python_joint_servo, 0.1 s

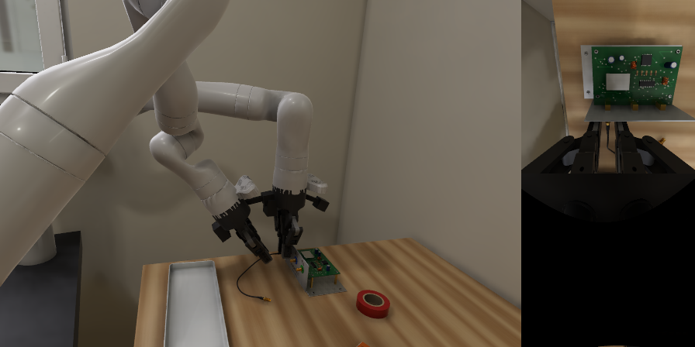R joints 17 42 -40 107 83 55 60, 551 -74 52, 57 -13 -81, -22 -98 0, 24. L joints 39 62 7 33 -6 85 -24, 605 -86 60, 0 0 -100, -19 -98 0, 19. Camera 237 -654 425, 44 85 -28, 89 -45 5
right.servo_j([0.296, 0.732, -0.696, 1.860, 1.443, 0.961, 1.055])
right.gripper.move(0.024)
left.servo_j([0.681, 1.087, 0.126, 0.584, -0.113, 1.476, -0.425])
left.gripper.move(0.019)

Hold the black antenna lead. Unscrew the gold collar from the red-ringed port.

right.servo_j([0.295, 0.731, -0.696, 1.861, 1.446, 0.959, 1.055])
right.gripper.move(0.000)
left.servo_j([0.682, 1.086, 0.125, 0.598, -0.113, 1.461, -0.423])
